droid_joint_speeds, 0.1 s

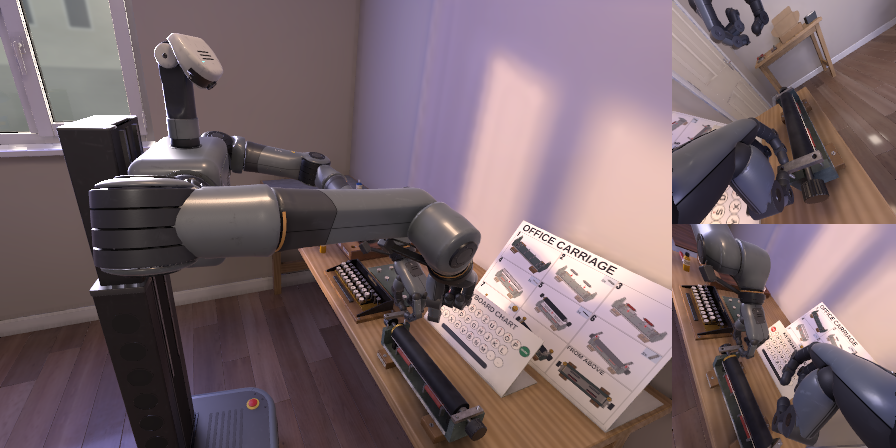R joints 36 111 -37 113 124 -48 -26, 517 -386 237, 0 -1 -100, 77 64 -1, 6, tips 17 30 107, 25 62 108, 6 44 75, -13 40 67. L joints 81 17 -82 80 76 -43 13, 541 -222 97, -3 -2 -100, -34 94 -1, 0, tips 16 -34 107, 25 -56 109, 6 -45 64, -14 -43 57. Torso joints 638. Base. Camera 207 -831 630, 21 89 -41, 98 -21 5

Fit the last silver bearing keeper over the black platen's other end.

[0.00, 0.00, 0.00, 0.00, 0.00, 0.00, 0.00, 0.93, 0.000, 0.000, 0.000, 0.000, 0.000, 0.000, 0.000, 0.000, 0.000, 0.000, 0.000, 0.000, -0.03, -0.01, -0.06, 0.01, -0.20, 0.04, 0.29, 1.00, 0.000, 0.000, 0.000, 0.000, 0.000, 0.000, 0.000, 0.000, 0.000, 0.000, 0.000, 0.000, 0.000, 0.000, 0.000, 0.00]
